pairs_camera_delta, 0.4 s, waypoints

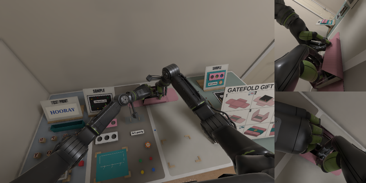R 139 35 741, 6 89 46, -17 -45 88, 0, tips 15 38 123, 21 50 124, 4 50 125, -13 51 121, -28 49 109. L 69 23 763, 29 12 95, -83 53 18, 16, tips 13 -34 122, 21 -64 125, 4 -65 125, -12 -65 121, -27 -67 109. Base. Head -7 49. Camera 1424, 0 -65 -76

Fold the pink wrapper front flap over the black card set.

R: position x=-1 y=-1 z=+3 rotation rx=+2.2 ry=-0.1 rz=+0.0 thumb thumb_x=+0 thumb_y=-2 thumb_z=+0 index index_x=+0 index_y=+2 index_z=+0 middle middle_x=+0 middle_y=+2 middle_z=+0 ring ring_x=+0 ring_y=+2 ring_z=+0 little little_x=+0 little_y=+2 little_z=+0 | L: position x=-2 y=+20 z=+15 rotation rx=-1.7 ry=-0.2 rz=+0.6 grip=+33 thumb thumb_x=+16 thumb_y=+33 thumb_z=+3 index index_x=+0 index_y=+0 index_z=+0 middle middle_x=+0 middle_y=+0 middle_z=+0 ring ring_x=+0 ring_y=+0 ring_z=+0 little little_x=+0 little_y=+0 little_z=+0 | base forward=+0 left=+0 turn_left=+0.0
